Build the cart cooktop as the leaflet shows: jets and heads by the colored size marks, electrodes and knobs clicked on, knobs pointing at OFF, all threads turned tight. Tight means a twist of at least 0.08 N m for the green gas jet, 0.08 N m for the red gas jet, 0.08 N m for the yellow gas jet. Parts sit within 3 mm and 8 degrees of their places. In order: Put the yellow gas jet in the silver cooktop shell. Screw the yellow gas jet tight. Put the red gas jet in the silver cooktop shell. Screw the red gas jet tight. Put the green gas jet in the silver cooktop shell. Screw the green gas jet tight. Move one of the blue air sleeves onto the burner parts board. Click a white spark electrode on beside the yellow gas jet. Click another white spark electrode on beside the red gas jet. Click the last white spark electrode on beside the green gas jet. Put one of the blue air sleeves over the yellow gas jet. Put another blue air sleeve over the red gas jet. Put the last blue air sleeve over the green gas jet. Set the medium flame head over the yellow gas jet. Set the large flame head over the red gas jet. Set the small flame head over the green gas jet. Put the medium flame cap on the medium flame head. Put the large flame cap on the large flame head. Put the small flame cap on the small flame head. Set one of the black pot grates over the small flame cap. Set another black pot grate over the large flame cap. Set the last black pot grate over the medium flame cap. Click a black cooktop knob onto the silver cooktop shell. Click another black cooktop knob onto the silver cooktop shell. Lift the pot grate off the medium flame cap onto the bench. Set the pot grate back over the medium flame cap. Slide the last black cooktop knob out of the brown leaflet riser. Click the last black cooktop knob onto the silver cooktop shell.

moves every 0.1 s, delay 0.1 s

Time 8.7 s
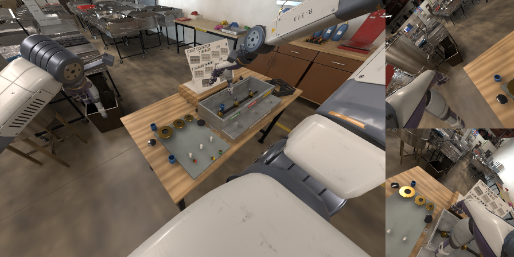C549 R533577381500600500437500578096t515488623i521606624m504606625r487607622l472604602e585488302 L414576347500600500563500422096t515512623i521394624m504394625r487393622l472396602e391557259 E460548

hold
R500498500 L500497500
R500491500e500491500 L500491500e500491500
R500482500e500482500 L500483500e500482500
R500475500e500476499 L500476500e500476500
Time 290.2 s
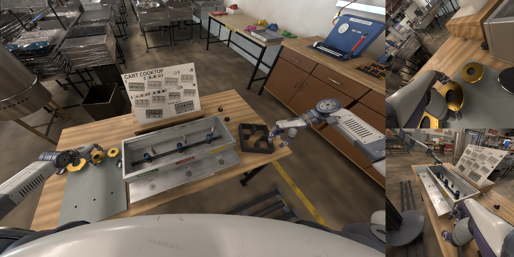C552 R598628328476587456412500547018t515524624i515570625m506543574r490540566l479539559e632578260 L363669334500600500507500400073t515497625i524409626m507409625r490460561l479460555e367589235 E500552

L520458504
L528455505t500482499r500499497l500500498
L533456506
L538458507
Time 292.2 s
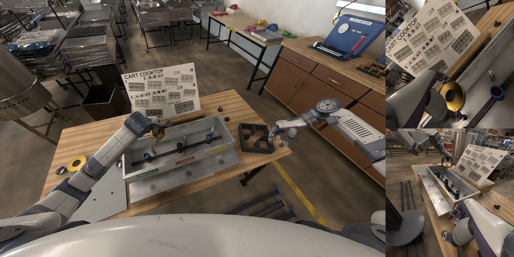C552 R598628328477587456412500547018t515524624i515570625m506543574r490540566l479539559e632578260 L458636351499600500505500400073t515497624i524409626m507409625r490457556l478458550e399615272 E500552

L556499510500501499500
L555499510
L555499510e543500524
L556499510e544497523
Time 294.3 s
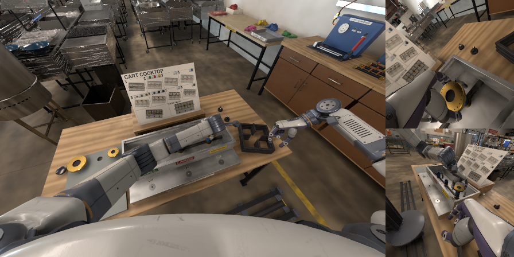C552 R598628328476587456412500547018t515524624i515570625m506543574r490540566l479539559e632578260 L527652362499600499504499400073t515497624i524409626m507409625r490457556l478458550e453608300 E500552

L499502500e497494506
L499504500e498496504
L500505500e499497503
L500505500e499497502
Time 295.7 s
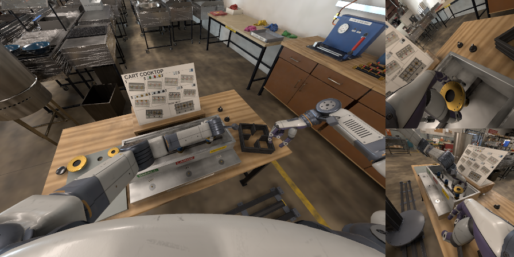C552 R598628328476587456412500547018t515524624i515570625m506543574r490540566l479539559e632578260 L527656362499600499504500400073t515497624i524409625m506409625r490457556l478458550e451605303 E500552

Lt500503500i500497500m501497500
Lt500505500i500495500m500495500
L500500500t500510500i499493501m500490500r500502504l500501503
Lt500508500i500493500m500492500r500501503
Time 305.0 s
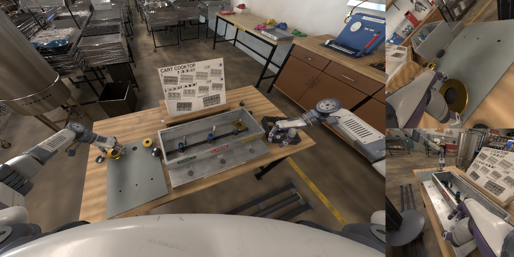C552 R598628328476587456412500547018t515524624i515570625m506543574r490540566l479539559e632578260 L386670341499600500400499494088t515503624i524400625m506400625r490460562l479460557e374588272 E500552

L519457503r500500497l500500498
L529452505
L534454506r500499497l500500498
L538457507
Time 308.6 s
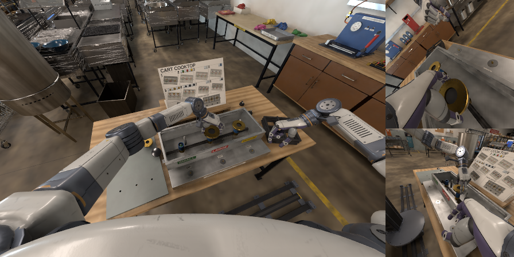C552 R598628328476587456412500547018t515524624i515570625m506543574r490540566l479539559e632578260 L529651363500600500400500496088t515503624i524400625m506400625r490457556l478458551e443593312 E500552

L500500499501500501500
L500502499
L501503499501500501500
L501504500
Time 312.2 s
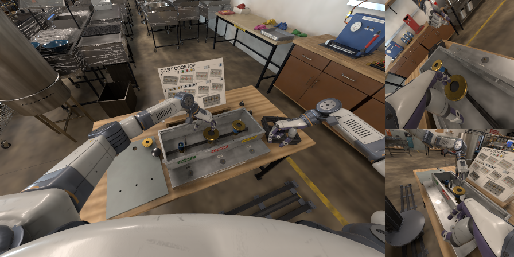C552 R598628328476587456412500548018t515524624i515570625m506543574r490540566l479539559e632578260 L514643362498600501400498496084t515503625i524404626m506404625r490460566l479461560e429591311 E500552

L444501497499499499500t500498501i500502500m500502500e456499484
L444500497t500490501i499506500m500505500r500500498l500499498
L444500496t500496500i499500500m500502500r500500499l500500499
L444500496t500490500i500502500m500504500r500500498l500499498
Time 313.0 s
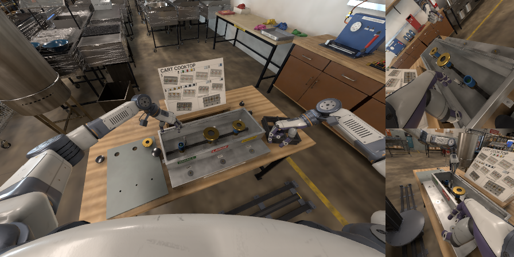C552 R598628328476587456412500548018t515524624i515570625m506543574r490540566l479539559e632578260 L467643360499600501400499495078t515499625i523406626m506406625r490460565l478461559e395590297 E500552

L445500497
L445502496
L447509497
L453520497
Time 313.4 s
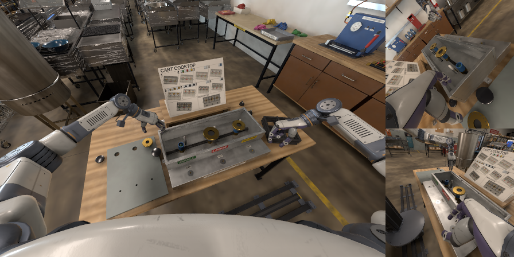C552 R598628328476587456412500548018t515524624i515570625m506543574r490540566l479539559e632578260 L447643359500600500400500494081t515501624i523405626m506405625r490460566l478461560e385586289 E500552

L469533499
L487541499e507512499
L498538500500500500500e510512502
L500528500e508509502
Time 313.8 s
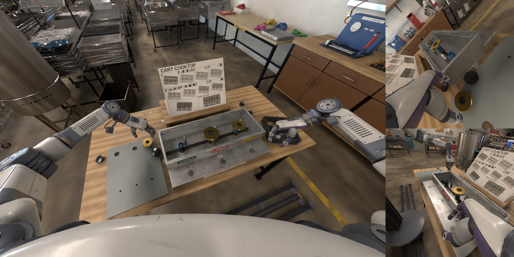C552 R598628328476587456412500547018t515524624i515570625m506543574r490540566l479539559e633578260 L431655358500600500400500494081t515501624i523405626m506405625r490460566l478461560e384589285 E500552

L501515500
L500505500
hold
L500500500
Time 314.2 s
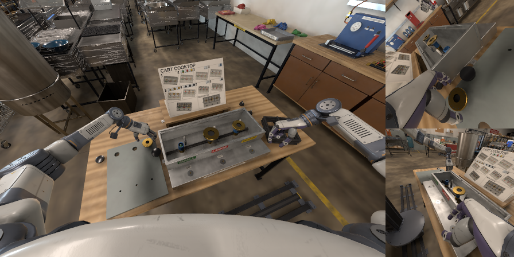C552 R598628328476587456412500547018t515524624i515570625m506543574r490540566l479539559e632578260 L431663358500600500400500494081t515501624i523405626m506405625r490460566l478461560e386592286 E500552

L500501500
L499509499500499500500
L499517499t500495500i500503500m500505500
L499521499
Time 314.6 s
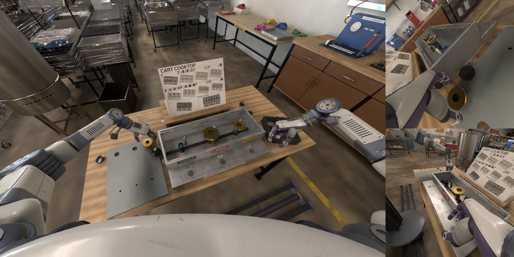C552 R598628328476587456412500547018t515524624i515570625m506543574r490540566l479539559e632578260 L430665358500600500400500493081t515501624i523405626m506405625r490460566l478461560e386593286 E500552

L500518500m500505500
L500512500t500496500i500503500m500505500
Lt499496500m500505500
Lt499496500i500503500m500505500
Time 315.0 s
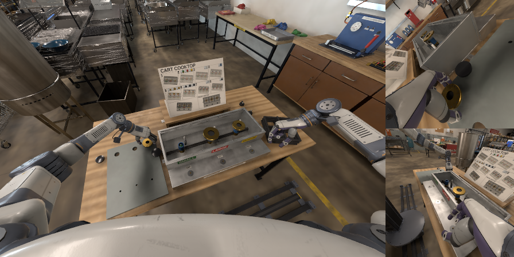C552 R598628328476587456412500547018t515524624i515570625m506543574r490540566l479539559e632578260 L430672358500600500400500493070t515496624i523409626m506412625r490460566l478461560e389596286 E500552

Lt500496500i500503500m500505500
Lt500496500m500505500
Lt500496500i500503500m500501500
Lt500496500i500503500m500499500
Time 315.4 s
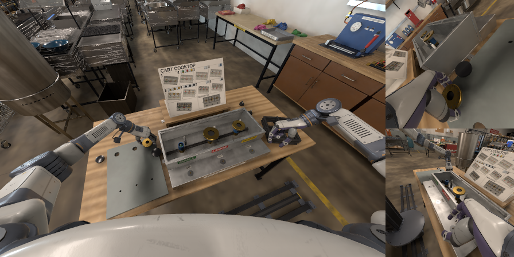C552 R598628328476587456412500547018t515524624i515570625m506543574r490540566l479539559e632578260 L430671358500600500400500493062t515491624i523412626m506416625r490460566l478461560e389596286 E500552

Lt500501500
Li500503500
Li500503500
Li500499500
Lt500494500i500500499m500503500
Lt501488499i500503499m500505499r500500497l501500497
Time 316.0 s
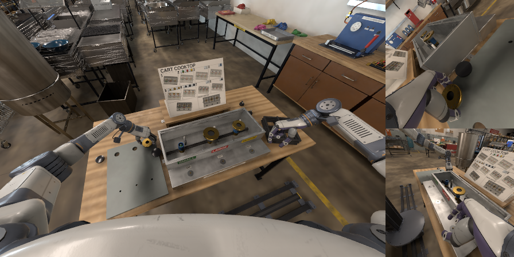C552 R598628328476587456412500547018t515524624i515570625m506543574r490540566l479539559e632578260 L430671358500600500400500493062t515492624i523415626m506415625r490460566l478461560e389596286 E500552

Lt501484499i500506500m500507499
Lm500507499r500500497
Lt500485499i500508500m500510499r500500497l501499498
Lr500500497l501499498
L500499500l500500498
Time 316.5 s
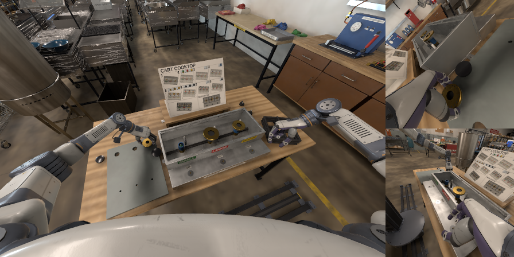C552 R598628328476587456412500547018t515524624i515570625m506543574r490540566l479539559e632578260 L430671358500600500400500493058t515489624i524416626m506416625r490460562l479461556e389596286 E500552

L500490500r500500497l500500498
L501479500
L507466499m500508498r500499497l500499498
L514459497
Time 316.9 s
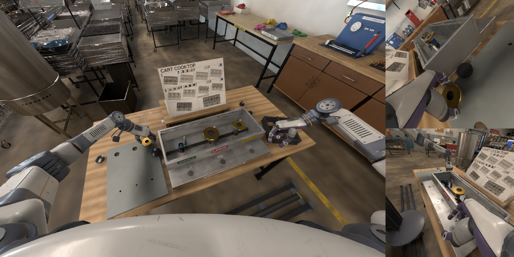C552 R598628328476587456412500547018t515524624i515570625m506543574r490540566l479539559e632578260 L430669358500600500400500493057t515489625i524417625m506417626r490460559l479460554e387594285 E500552

L521454496e487482499
L525452496i499506500r499499499l500499498
L528453495
L531456494500501499500
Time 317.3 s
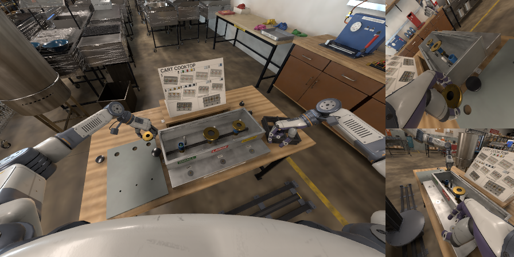C552 R598628328476587456412500547018t515524624i515570625m506543574r490540566l479539559e632578260 L437652357500600500400500493057t515489625i524417625m506417625r490459557l479459552e382588285 E500552

L538468493r500499499
L546480491
L552491490499501500500
L553498491e518505517
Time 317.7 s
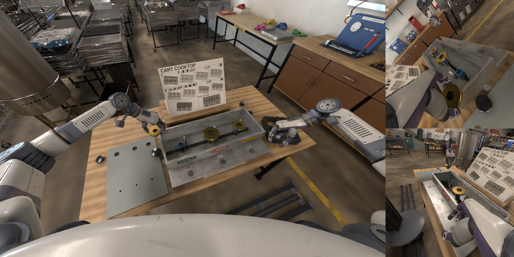C552 R598628328476587456412500547018t515524624i515570625m506543574r490540566l479539559e632578260 L454636353500600500400500494057t515489625i524417626m506417625r490458556l478458551e384585288 E500552

L552507491500501500500e521508517
L549514491e523512514
L541523492500501499500e523516510
L530529494t502485498r500499500e520516505
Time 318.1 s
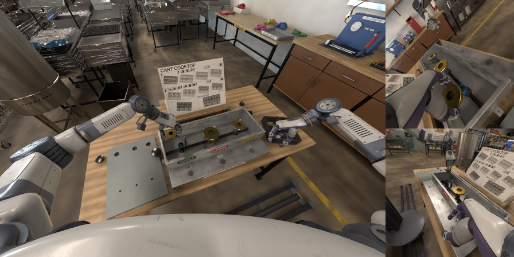C552 R598628328476587456412500547018t515524624i515570625m506543574r490540566l479539559e632578260 L475638349500600500400500495057t515489625i524417626m506417625r490458556l478458551e392589295 E500552

L518529496e514514501
L508522498
L502512499
hold
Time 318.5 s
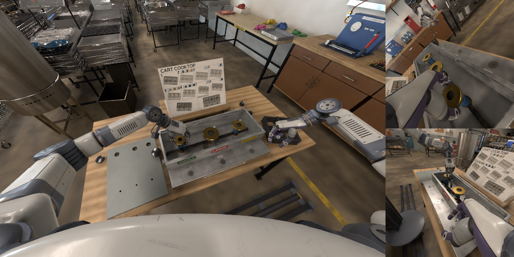C552 R598629328476587456412500547018t515524624i515570625m506543574r490540566l479539559e632578260 L483650347500600499400500496057t516489624i524417626m506417625r490457556l478458551e399595296 E500552

hold
hold
L500500500t499485499m500508499
L500502500501501501500
L500503499
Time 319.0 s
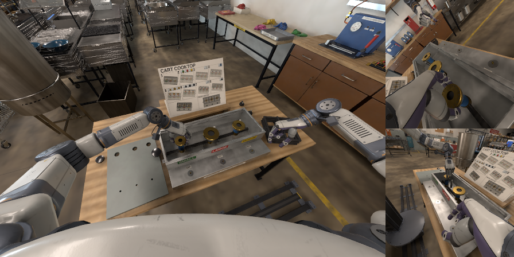C552 R598628328476587456412500547018t515524624i515570625m506543574r490540566l479539559e632578260 L484651347500600500400500496057t516489624i524417626m506417625r490457556l478458551e399595296 E500552

L500504499
L500505500
L500505500
L500505500
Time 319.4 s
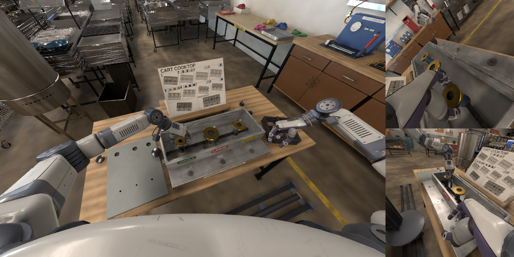C552 R598628328476587456412500547018t515524624i515570625m506543574r490540566l479539559e632578260 L484653347500600500400500497057t515489625i524417626m506416625r490457556l478458551e399596295 E500552

L500505500
L500505500
L500505500
L500505500
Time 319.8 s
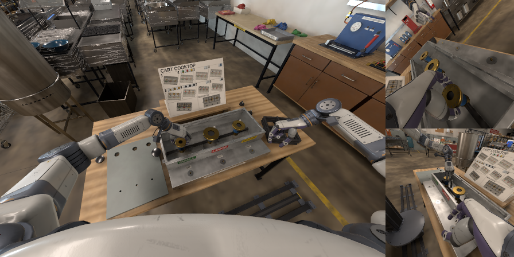C552 R598628328476587456412500547018t515524624i515570625m506543574r490540566l479539559e632578260 L484655347500600500400500497057t515489625i524417626m506416625r490457556l478458551e400597295 E500552

hold
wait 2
Lt501489499i499505499m500506499
Lt500497500i500501500m500502500
Lt500501500i500498500m500499500
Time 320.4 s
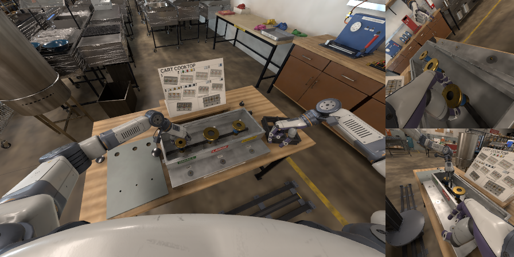C552 R598628328476587456412500547018t515524624i515570625m506543574r490540566l479539559e632578260 L484656347500600501400500497058t515489625i524417625m506416625r490457556l478458551e400597295 E500552

Lt500503500i500496500m500496500
Lt500506500i500495500m500494500
Lt500511500i500491500m500490500r500500503l500501501
Lt500508500i500494500m500493500r500501504l500502505
Lm500497500r500502507l500501504
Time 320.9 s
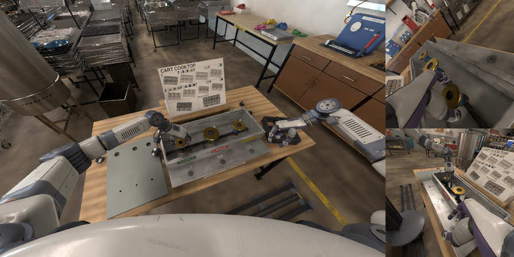C552 R598628328476587456412500547018t515524624i515570625m506543574r490540566l479539559e632578260 L484656347500600501400500497071t515496625i524410626m506410625r490457557l478459551e400597295 E500552

Ll501501506
Lr500500503
L500498500r500500502l501501504
L499490500r500500502l500500502
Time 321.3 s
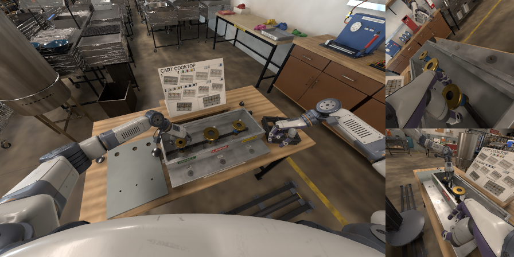C552 R598628328476587456412500547018t515524624i515570625m506543574r490540566l479539559e632578260 L484656347500600501400500497078t515500625i524407625m507406625r490459563l478460556e400597295 E500552

L497480502500499500500r500501502
L490473507500495500500l500500501
L482472511500491500500t500496500i500505500m500505500r500501501
L476479514500486500500
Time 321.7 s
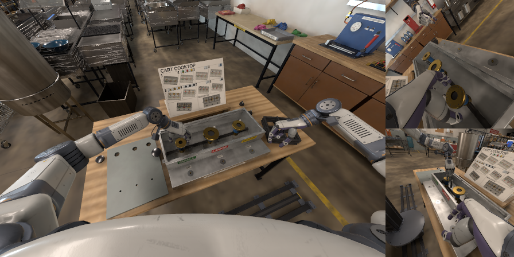C552 R598628328476587456412500547018t515524624i515570625m506543574r490540566l479539559e632578260 L483651348500600501400500496078t515500625i524407625m507407625r490459565l479461559e398595295 E500552

L474487516500483500500t500496500m500505500
L473495517500482500500t500496500i500502500
L472498517500482500500t500496500i500502500m500502500l500500499
L471500517500481500500t500498500i500501500m500501500l501500500e486493491
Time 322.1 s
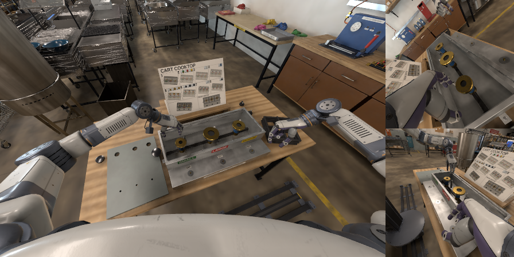C552 R598628328476587456412500547018t515524624i515570625m506543574r490540566l479539559e632578260 L472643355499600501404500472069t515496625i524412625m506412626r490460566l479461560e391591292 E500552

L472500517500481500500t500496500i500503500m500503500r500500499l500500499
L471500517500481500500t499500500i500499500m500500499r499500500l500500501
L472500517500481500500t500501500i500499500m500499500r499500500
L472501517500481500500r500500501
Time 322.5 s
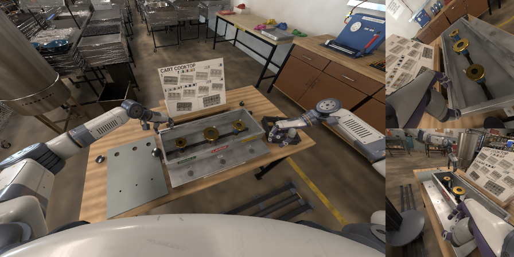C552 R598628328476587456412500547018t515524624i515570625m506543574r490540566l479539559e632578260 L462643361500600500413500450064t515493625i524414625m506414626r490460566l479461559e386589289 E500552

L472503517500481500500t500501500
L473507516501483500500
L474512516501485500500l500500499
L473522516500488500500
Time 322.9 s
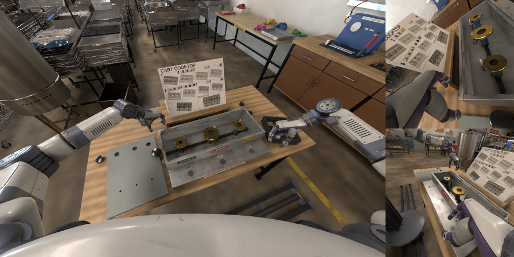C552 R598628328476587456412500547018t515524624i515570625m506543574r490540566l479539559e632578260 L450644368500600500430500429066t515494625i524413625m506412625r490460566l478461560e384588286 E500552

L472531517500490500500
L473536516500492501500
L475535515501493501500
L480529512501494500500
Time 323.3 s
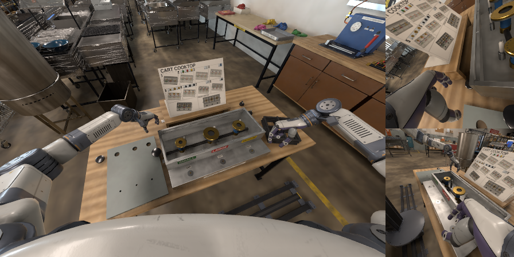C552 R598628328476587456412500547018t515524624i515570625m506543574r490540566l479539559e632578260 L437656376500600500444500417067t515494625i524413625m506412626r490460566l478461559e386592286 E500552

L486521509501495500500
L493510505
hold
L500500500
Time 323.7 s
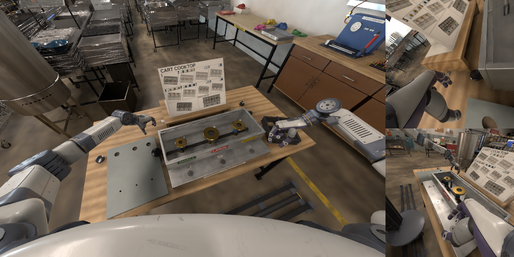C552 R598628328476587456412500547018t515524624i515570625m506543574r490540566l479539559e632578260 L431665380500600500450500414067t515494625i524413625m506412626r490460566l478461559e389595287 E500552

hold
B500500501
B501498508
B502493521
B504488536
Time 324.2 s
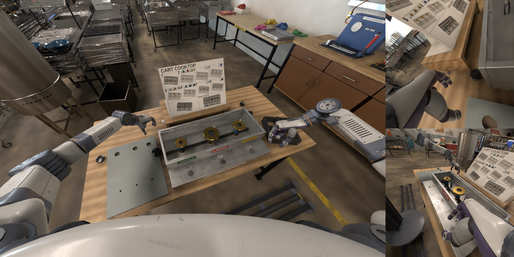C552 R598628328476587456412500547018t515524624i515570625m506543574r490540566l479539559e632578260 L431665380500600501449500414067t515494625i524413625m506412626r490460566l478461559e389595287 E500552

B506484549
B506480561
B505477569
B505475574
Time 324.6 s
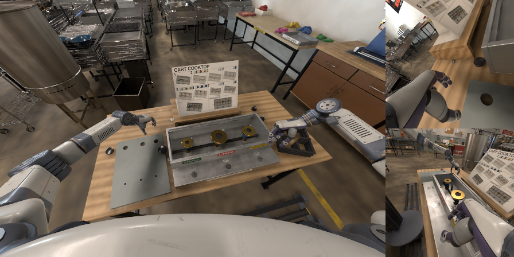C552 R598628328476587456412500547018t515524624i515570625m506543574r490540566l479539559e632578264 L431665380500600501450500414067t515494625i524413625m506412626r490460566l478461559e388595284 E500552

B504474575
B502475572
B501477567
B500480559
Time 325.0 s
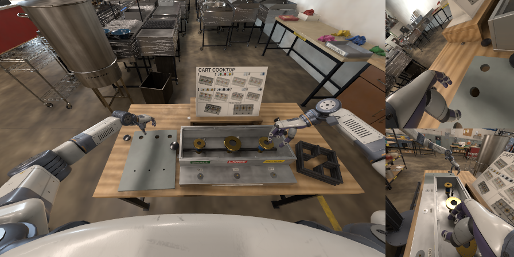C552 R598628328476587456412500547018t515524624i515570625m506543574r490540566l479539559e632579260 L431665380500600501449501414067t515494625i524413625m506412626r490460566l478461559e389595286 E500552

B499484547
B499489533
B499494519
hold
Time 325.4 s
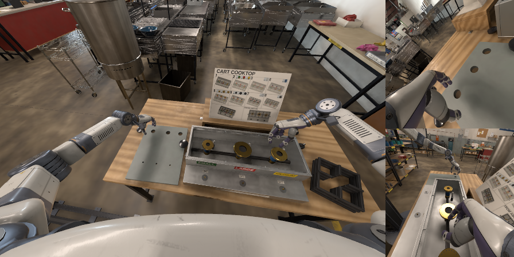C552 R598628328477587456412500547018t515524624i515570625m506543574r490540566l479539559e632579260 L431665380500600501450501414067t515494625i524413625m506412626r490460566l478461559e389595287 E500552

hold
hold
hold
hold
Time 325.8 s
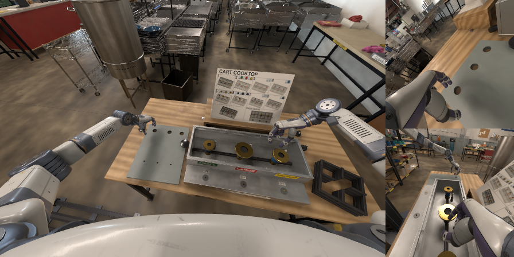C552 R598628328476587456412500547018t515524624i515570625m506543574r490540566l479539559e632578260 L431665380500600501449501414067t515494625i524413625m506412626r490460566l478461559e389595287 E500552

L496501502500498500500
L490502505500495500500
L480503511500490500500
L472504515500486500500
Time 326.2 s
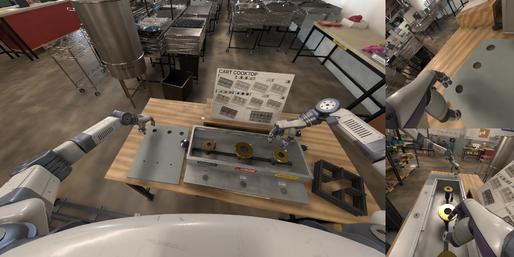C552 R598628328476587456412500547018t515524624i515570625m506543574r490540566l479539559e632578260 L428665382500600501454500411067t515494625i524413625m506412626r490460566l478461559e389595287 E500552

L467505517500483500500
L467506517500483500500
L474505514500486500500
L482503510500490500500
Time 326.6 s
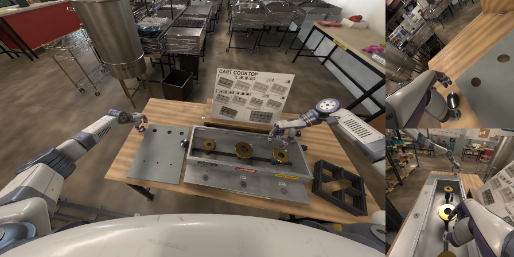C552 R598628328476587456412500547018t515524624i515570625m506543574r490540566l479539559e632578260 L416668389500600500475500403067t515494625i524413625m506412626r490460566l478461559e391595289 E500552

L490501505
L497500502500498500500
hold
hold
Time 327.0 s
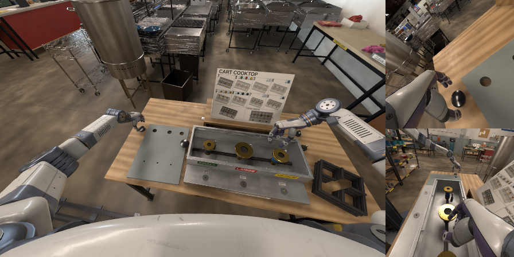C552 R598628328476587456412500547018t515524624i515570625m506543574r490540566l479539559e632578260 L412668391500600500482500402067t515494625i524413625m506412626r490460566l478461559e392596290 E500552

L500510500500500501500
L499519500t500496500i500505500m500505500
L500523499
L499519500t500496500i500505500m500505500
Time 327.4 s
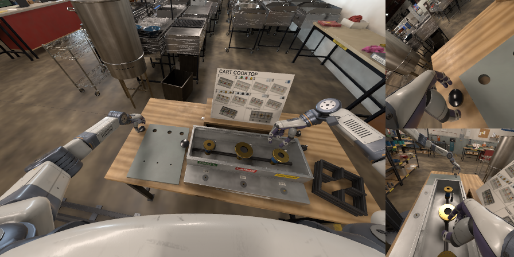C552 R598628328476587456412500547018t515524624i515570625m506543574r490540566l479539559e632578260 L412673391500600500482500402063t515492625i524415625m506415626r490460566l478461559e394597291 E500552

L500512500t500496500i500505500m500505500
Lt500496500i500505500m500505500
Lt500496500i500505500m500505500
Lt500496500i500505500m500505500
